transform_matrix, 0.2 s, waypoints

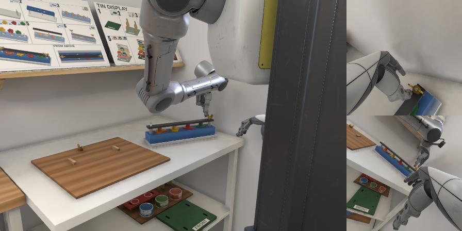R 357 -161 61, 31 12 -94, 88 32 34, 104, tips 9 -10 133, 25 112 135, 7 113 135, -11 113 131. L 673 -102 107, 3 -6 -100, -97 24 -4, 27, tips 14 -21 134, 16 -81 136, 7 -47 80, -11 -43 71. Base. Camera -485 400 415, 93 -27 -25, -28 -96 2
right matrix: -0.346 0.884 0.314 0.357 0.938 0.325 0.118 -0.161 0.002 0.336 -0.942 0.061; gripper: 0.104; thumb: 0.009 -0.010 0.133; index: 0.025 0.112 0.135; middle: 0.007 0.113 0.135; ring: -0.011 0.113 0.131
left matrix: -0.243 -0.970 0.025 0.673 -0.969 0.241 -0.059 -0.102 0.052 -0.039 -0.998 0.107; gripper: 0.027; thumb: 0.014 -0.021 0.134; index: 0.016 -0.081 0.136; middle: 0.007 -0.047 0.080; ring: -0.011 -0.043 0.071
base: 0.000 0.000 0.000

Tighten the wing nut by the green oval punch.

right matrix: -0.346 0.884 0.314 0.357 0.938 0.325 0.118 -0.160 0.002 0.336 -0.942 0.061
left matrix: -0.096 -0.993 0.070 0.691 -0.991 0.089 -0.103 -0.107 0.097 -0.079 -0.992 0.108; thumb: 0.013 -0.021 0.134; middle: 0.006 -0.047 0.080
